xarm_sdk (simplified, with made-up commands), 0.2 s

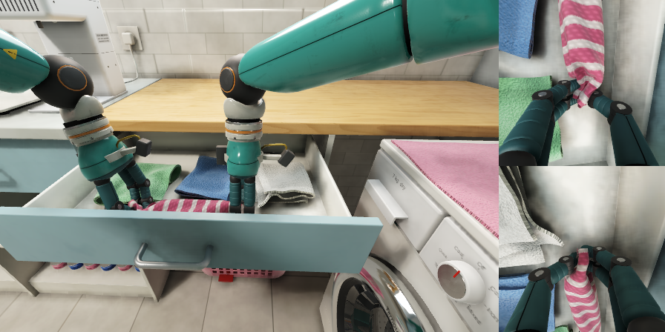R 482 10 771, -22 1 -98, -97 5 22, 0, tips 0 -9 146, 12 6 147, -12 5 146. L 487 213 774, -13 -24 -96, -99 7 12, 0, tips 0 7 147, 12 -7 148, -12 -7 147. Base. Head 0 33. Camera 197 0 1065, 84 0 -54, 0 -100 0
right.set_servo_cartesian([481.7, 10.2, 770.5, 167.4, 0.0, -92.7])
right.set_gripper_position(0)
right.move_thumb(0.0, -9.4, 145.9)
right.move_index(11.5, 6.1, 147.0)
right.move_middle(-11.5, 5.1, 146.2)
left.set_servo_cartesian([487.5, 212.7, 773.5, 173.0, -14.2, -92.2])
left.set_gripper_position(0)
left.move_thumb(0.0, 7.0, 146.6)
left.move_index(11.5, -6.9, 147.6)
left.move_middle(-11.5, -7.1, 147.2)
base.move(0.0, 0.0, 0.0)
head.move(0.0, 33.0)

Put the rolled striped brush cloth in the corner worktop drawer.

right.set_servo_cartesian([481.8, 10.0, 770.3, 167.5, 0.0, -92.7])
right.set_gripper_position(45)
right.move_thumb(0.0, -19.4, 143.9)
right.move_index(11.5, 19.1, 146.0)
right.move_middle(-11.5, 19.1, 146.2)
left.set_servo_cartesian([487.6, 212.7, 773.6, 173.0, -14.2, -92.2])
left.set_gripper_position(112)
left.move_thumb(0.0, 22.9, 145.6)
left.move_index(11.5, -22.9, 146.6)
left.move_middle(-11.5, -23.1, 147.2)
base.move(0.1, 0.0, 0.0)
